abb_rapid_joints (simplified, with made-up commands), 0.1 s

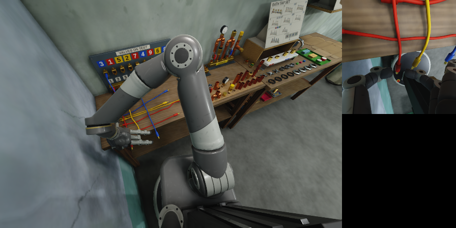R joints -8 44 67 120 -74 75 166, 286 353 3, 5 -17 -98, 14 -97 18, 27, tips 0 -27 158, 30 122 159, 0 24 160, -30 122 159. Torso joints 635. Base. Camera 11 149 692, 56 -6 -83, -12 -99 0
MoveAbsJ [-8.0,43.7,67.3,120.4,-73.9,75.3,166.2], v10, fine, tool0;
g_MoveTo 27.1;
Set_thumb [0.0,-26.5,157.7];
Set_index [30.3,122.3,159.2];
Set_middle [0.0,23.8,159.7];
Set_ring [-30.3,122.2,159.3];
Set_torso [634.8];
Set_base [0.0,0.0,0.0];

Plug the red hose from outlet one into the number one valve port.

MoveAbsJ [-8.8,45.1,65.5,120.3,-75.5,74.0,168.7], v150, fine, tool0;
g_MoveTo 26.9;
Set_thumb [0.0,-26.8,157.8];
Set_index [30.3,125.8,155.8];
Set_middle [0.0,23.9,159.6];
Set_ring [-30.3,125.7,155.8];
Set_torso [633.9];
